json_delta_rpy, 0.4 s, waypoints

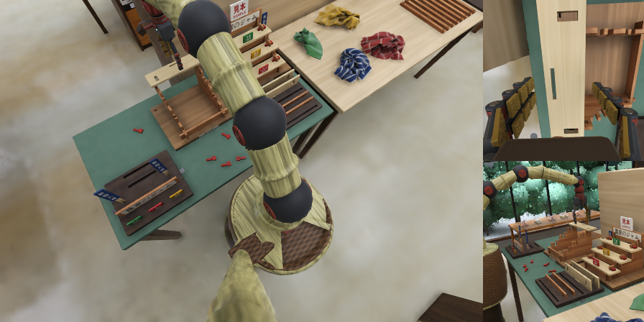R 812 -20 232, -1 0 -100, -100 0 1, 93. Base. Camera 31 160 911, 29 -21 -93, -57 -82 1

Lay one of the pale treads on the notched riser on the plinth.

{"arm": {"position": {"x": -3.0, "y": 0.8, "z": -37.0}, "rotation": {"roll": -0.4, "pitch": -0.4, "yaw": 0.1}}, "base": {"forward": 0.1, "left": 0.0, "turn_left": 0.0}}
